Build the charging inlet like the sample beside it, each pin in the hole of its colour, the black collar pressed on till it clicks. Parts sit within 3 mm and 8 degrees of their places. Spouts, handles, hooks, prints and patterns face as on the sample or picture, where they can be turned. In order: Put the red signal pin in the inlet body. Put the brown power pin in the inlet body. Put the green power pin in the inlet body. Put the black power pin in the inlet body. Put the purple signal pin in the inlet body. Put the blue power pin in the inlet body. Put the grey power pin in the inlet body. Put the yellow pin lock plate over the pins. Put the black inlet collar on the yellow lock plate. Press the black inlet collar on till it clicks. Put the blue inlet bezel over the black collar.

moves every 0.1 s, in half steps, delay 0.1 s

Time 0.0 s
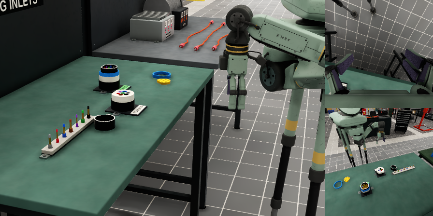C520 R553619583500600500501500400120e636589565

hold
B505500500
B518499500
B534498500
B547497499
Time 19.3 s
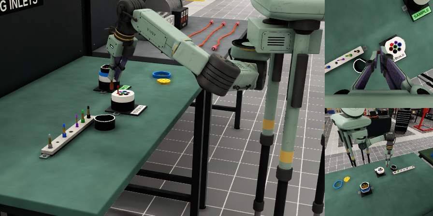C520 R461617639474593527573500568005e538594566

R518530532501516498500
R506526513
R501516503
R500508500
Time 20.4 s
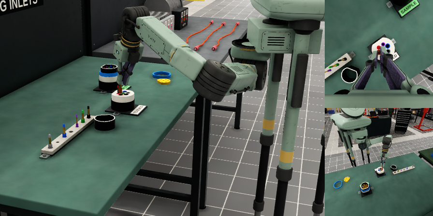C520 R465623647478593531580499560005e536598566

R500516500
R500518500
R500522500
R500526500
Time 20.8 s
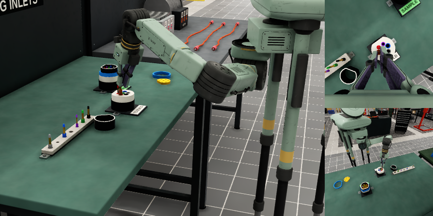C520 R466626647478593531580499560005e537600566

R498526499
R498524499
R498516499
hold
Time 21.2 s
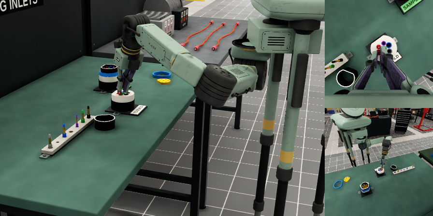C520 R466630647478592531580499559005e537602565

hold
R500504500
R498500499498500499510
R498500499498500499505
hold
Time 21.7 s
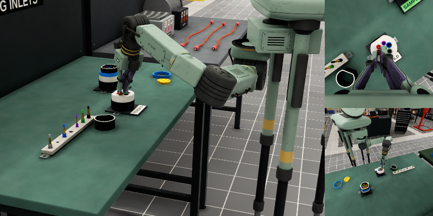C520 R465630647479593531580499559010e537602565

hold
hold
hold
R502488501500500500507
R500478500
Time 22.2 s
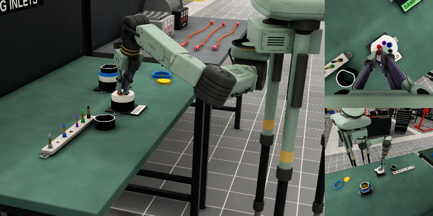C520 R466629647479593531580499560011e537601565

R498474496502492501500
R492478490502482501500
R483482478500472500500
R473484467498466499500
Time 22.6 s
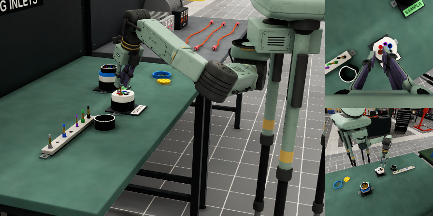C520 R464625645475593528573499569018e538597566

R468490457500462500500
R465498453500462500500
R463502449499460502500
R459504447499460502500
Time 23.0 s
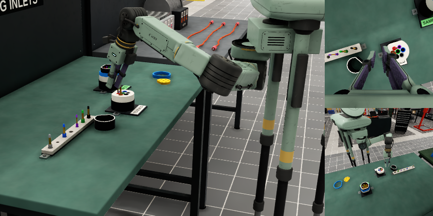C520 R456624635468593520551499586018e540593565

R460506446500462500500
R459510445498462499500
R460512446498460499500
R461512448499460502500
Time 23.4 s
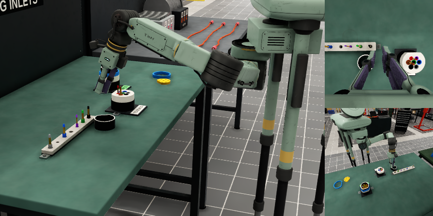C520 R448625624464593510525499597018e541590566

R463516449499460502500
R467520454499462502500
R472522462499464502500
R479524473500468500500
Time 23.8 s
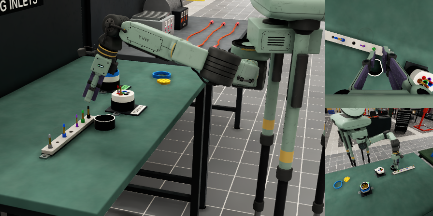C520 R441629614462593499497499600018e539588567

R489522484498476499500
R495516492498486499500
hold
R500502500
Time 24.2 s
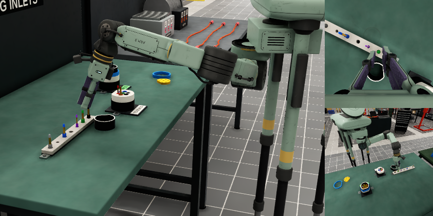C520 R439633612464593494484500599018e538588568

hold
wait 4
R500510500
R500520500
R500526500
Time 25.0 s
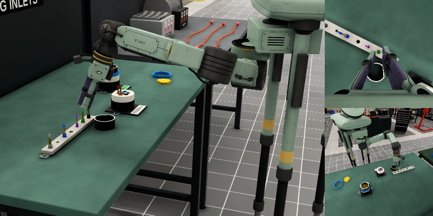C520 R439634612463593494485500599018e538589568

R500526500
hold
R501504498
hold
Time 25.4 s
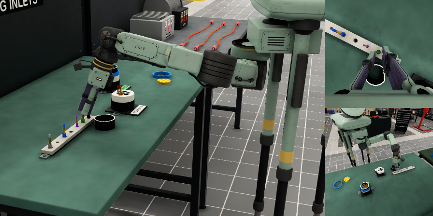C520 R439638612463593494484500599018e538590568

R500500500499500502482
hold
hold
hold
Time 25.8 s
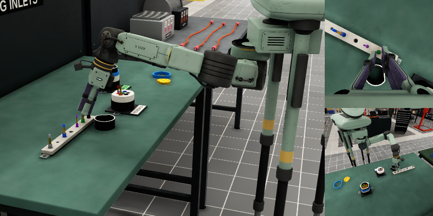C520 R439638612463593494484500599007e538590567

hold
hold
hold
hold
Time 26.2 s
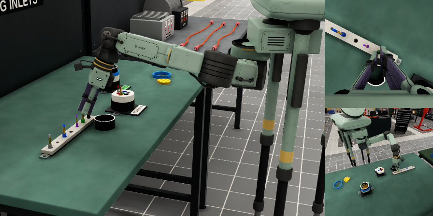C520 R439638612463593494484500599006e538590567

hold
hold
R500490500
R500476500
R501456503
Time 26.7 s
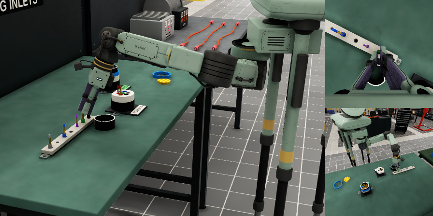C520 R439637612463593494484500599005e538589568

R505442508
R516428524
R529424541e500470512
R541434560e488494509
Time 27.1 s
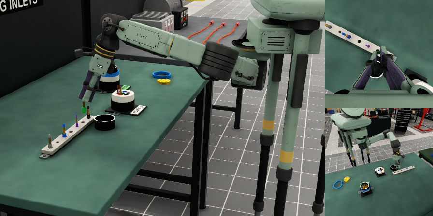C520 R441624615462592494484500599005e538583570

R548450571e485496510
R553466579501498498500
R556472585
R559480587e475496515
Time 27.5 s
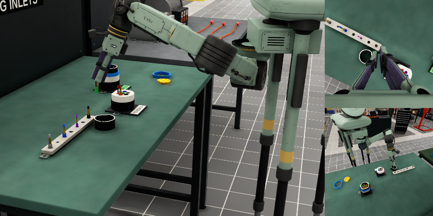C520 R452614630463593494484500599005e536579573

R559486587e464506518
R553494582
R549498574
R536510552
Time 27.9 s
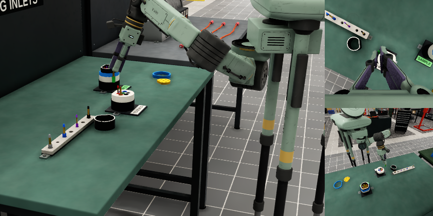C520 R464611648462592494484500599005e530577577

R521526531
R510544515
R504552505
R500544500
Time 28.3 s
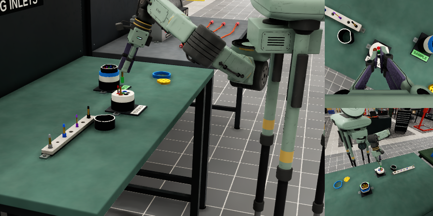C520 R468618654463593494484500599005e529578578

R498530499502500501500
R500516500
hold
hold
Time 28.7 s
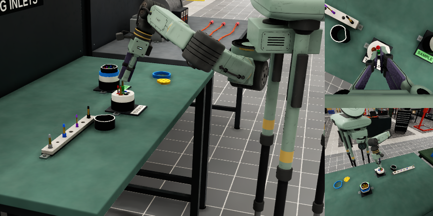C520 R468623654463593494484499599005e529580577

hold
R500500500
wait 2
R500506500
R500510500
R500514500
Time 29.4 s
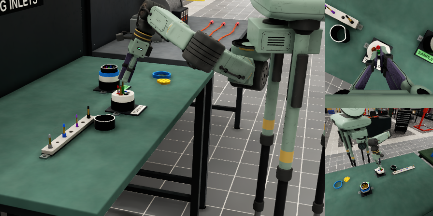C520 R468624654463593494484499599005e529581577

R500518500
R500522500
R500524500
R500524500
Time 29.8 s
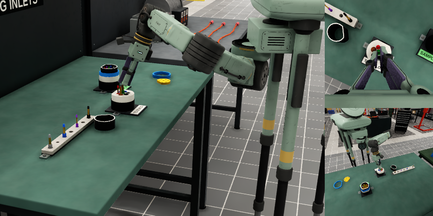C520 R468628654462592494484500599005e528582576

R500522500
R500516500
hold
hold
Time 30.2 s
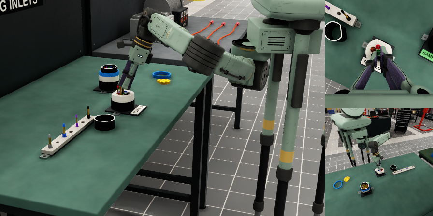C520 R468630654462592494484499599005e528583576

R500504500
R500502500499500497510
R500500500499500497505
hold
hold
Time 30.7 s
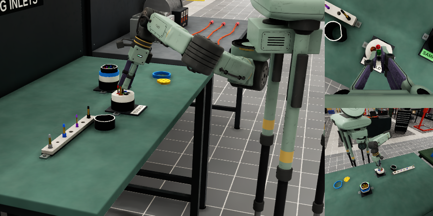C520 R468630654463593494484500599011e528583576

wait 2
R500490500500500500507
R498478499500502500500
R492464490500510500500
R483460478500518500500
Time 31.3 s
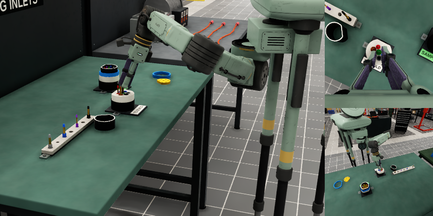C520 R468627654463593494485500599018e529582576

R468470457501526498500
R451484438499530497500
R441500424499532497500
R438514418498532499500
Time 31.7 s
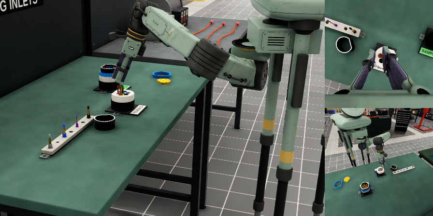C520 R462621646464593501501500600018e532586572

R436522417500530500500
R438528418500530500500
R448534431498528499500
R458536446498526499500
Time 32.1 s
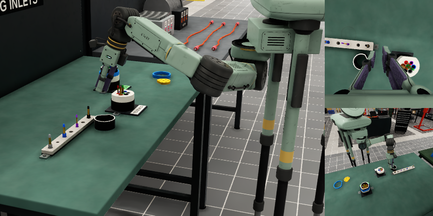C520 R447626626467594510527499596018e534599567

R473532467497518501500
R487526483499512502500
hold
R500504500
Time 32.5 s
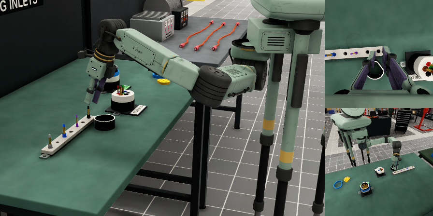C520 R442633620468594514538500592018e534603566

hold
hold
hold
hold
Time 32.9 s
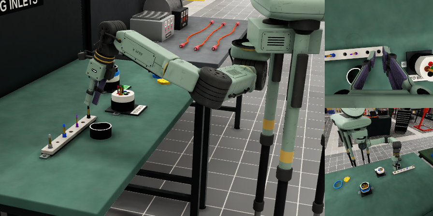C520 R442633620468594513538500592018e534603566

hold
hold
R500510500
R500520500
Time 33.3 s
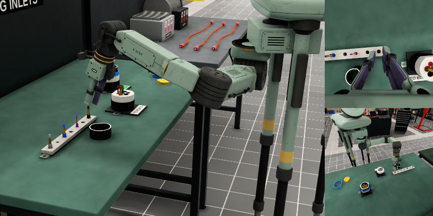C520 R442633620468594513538500592018e534604566

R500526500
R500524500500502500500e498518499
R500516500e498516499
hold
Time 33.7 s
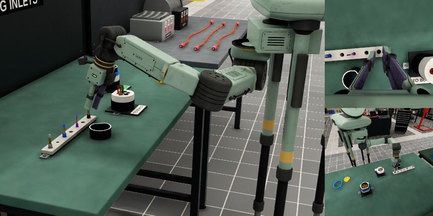C520 R442638620468594513539500592018e534607566

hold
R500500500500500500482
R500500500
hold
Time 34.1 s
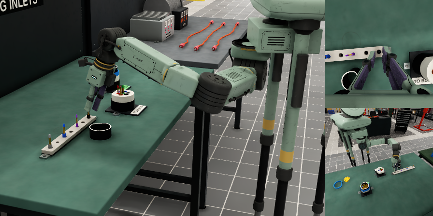C520 R442638620468594513539500592018e534607566

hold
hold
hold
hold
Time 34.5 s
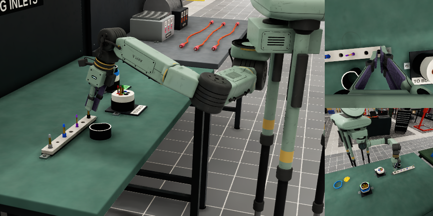C520 R442638620468594513539500592005e534607566

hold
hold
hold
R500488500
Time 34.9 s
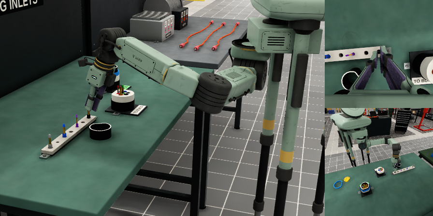C520 R442638620468594513539500592005e534607566

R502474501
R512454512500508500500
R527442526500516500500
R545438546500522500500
